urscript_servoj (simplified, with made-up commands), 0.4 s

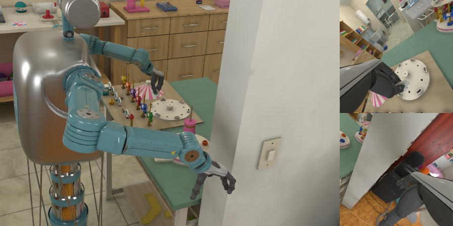R joints 66 111 -77 105 101 -38 -8, 347 -570 265, 0 0 -100, 100 0 0, 96, tips 15 -12 123, 21 106 124, 4 106 125. L joints 55 53 -64 108 30 -82 78, 510 300 163, 0 0 -100, -90 -43 0, 1, tips 15 -38 124, 20 -54 125, 5 -55 125. Torso joints 389. Base. Camera -193 -1385 1084, 37 79 -50, 92 -39 7
right: servoj([1.1457, 1.9326, -1.3436, 1.8371, 1.7633, -0.6549, -0.1418])
right: rq_move(0)
right: set_thumb([0.015, -0.012, 0.123])
right: set_index([0.021, 0.106, 0.124])
right: set_middle([0.004, 0.106, 0.125])
left: servoj([0.9532, 0.9196, -1.1222, 1.8855, 0.5302, -1.4263, 1.3663])
left: rq_move(252)
left: set_thumb([0.015, -0.038, 0.124])
left: set_index([0.020, -0.054, 0.125])
left: set_middle([0.005, -0.055, 0.125])
set_torso([0.389])
set_base([0.000, 0.000, 0.0000])

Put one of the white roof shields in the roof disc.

right: servoj([1.1465, 1.9337, -1.3445, 1.8377, 1.7647, -0.6540, -0.1428])
left: servoj([0.8570, 0.7906, -1.1646, 1.6788, 0.3805, -1.3122, 1.4330])
left: rq_move(255)
left: set_thumb([0.016, -0.052, 0.119])
left: set_index([0.020, -0.045, 0.122])
left: set_middle([0.005, -0.050, 0.123])
